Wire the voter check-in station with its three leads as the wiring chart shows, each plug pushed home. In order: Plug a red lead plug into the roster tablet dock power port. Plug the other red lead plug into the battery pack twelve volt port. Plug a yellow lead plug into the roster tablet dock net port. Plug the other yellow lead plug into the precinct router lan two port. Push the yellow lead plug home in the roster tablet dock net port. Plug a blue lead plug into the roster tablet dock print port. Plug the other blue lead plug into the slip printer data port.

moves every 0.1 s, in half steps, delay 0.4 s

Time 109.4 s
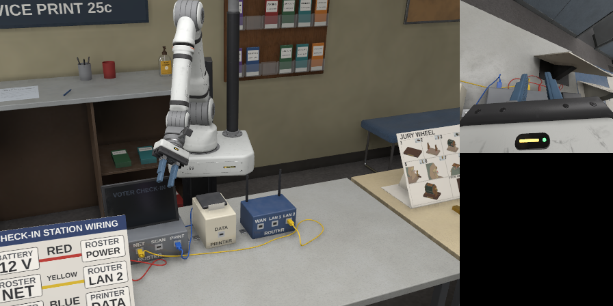C523 R449662567491561421428442463030e464547662

R454502561518468524500
R452512562521466525500
R450524566525464527500
R448540567528460529500
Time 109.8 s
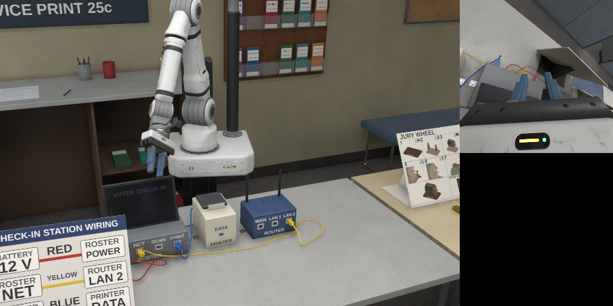C523 R440659578500566425444438445030e462544671

R445562569534456530500
R443582567538452530500
R449602557537452528500
R454612544532454524500
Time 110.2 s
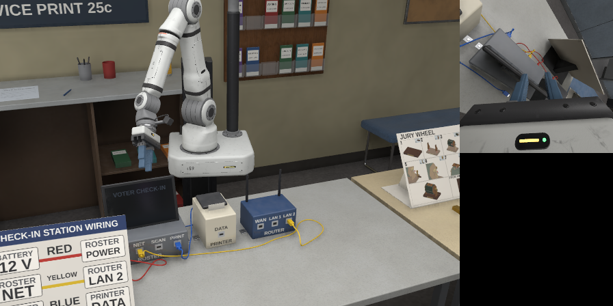C523 R430663591504577437472440425030e460544675

R465620527527460520500
R471622514522466516500
R483622499516476514500
R489614490511484510500
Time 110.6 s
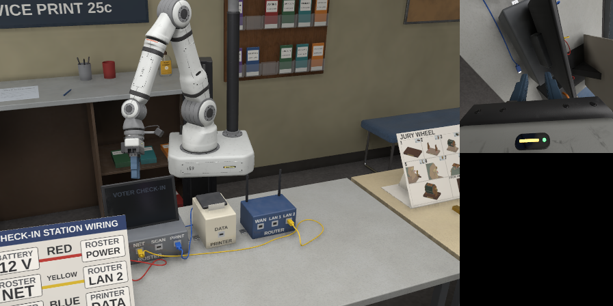C523 R421679602505590456505456411030e452547668

R496596486508490505500
R499572484504496502500
R500546486
R501528490
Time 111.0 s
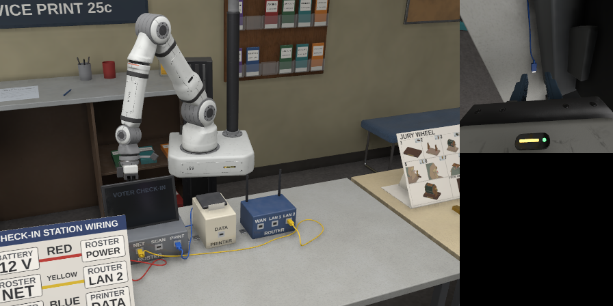C523 R415703604503595469528470409030e436558649

R500514496
hold
hold
hold
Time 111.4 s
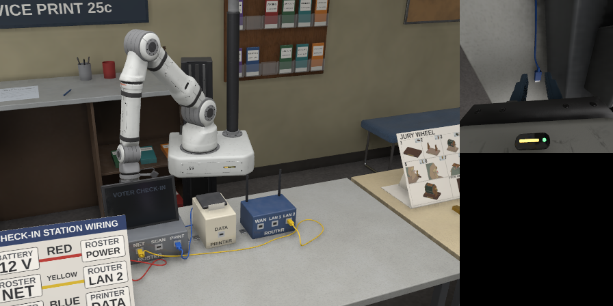C523 R415717601502596472531473409030e427570635

R504512495497490499488
R508526490496482498500
R509534487496482498500
R506532487497486499500
R503528491
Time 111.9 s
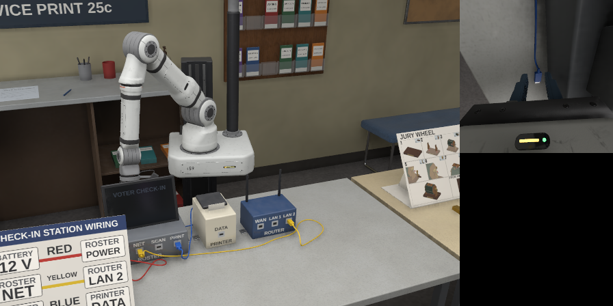C523 R415717601502596472531473409030e427571634

R502526492
R501520494
R502514496
hold
